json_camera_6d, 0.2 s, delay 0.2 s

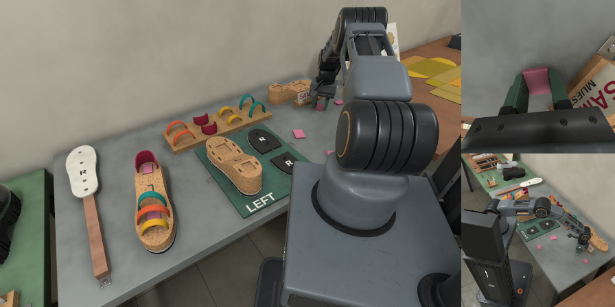R 369 -200 1022, 6 75 66, -88 -27 38, 34. Base. Camera 555, -5 -75 -66
{"arm": {"position": [0.369, -0.200, 1.022], "rotation": [-0.465, 0.605, -0.646, -0.884, -0.270, 0.382], "gripper": 0.034}, "base": [0.000, 0.000, 0.000]}

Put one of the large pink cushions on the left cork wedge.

{"arm": {"position": [0.358, -0.208, 1.006], "rotation": [-0.510, 0.590, -0.626, -0.858, -0.301, 0.416], "gripper": 0.032}, "base": [0.000, 0.000, 0.000]}
